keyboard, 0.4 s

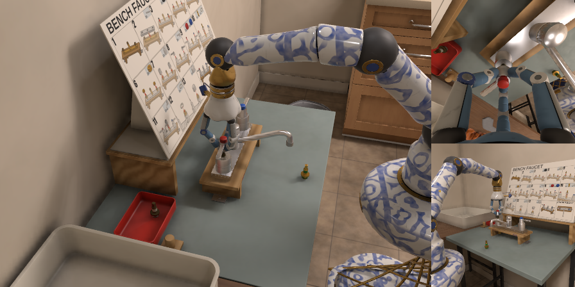R 5 704 913, 0 100 -2, 100 0 4, 19, tips 0 -17 146, 16 9 146, -15 9 147. Base. Camera 871, -1 61 79, 100 2 0

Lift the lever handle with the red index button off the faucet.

> r2 x15 thumb 0 4 -2 index -5 -3 -3 middle 4 -4 -4
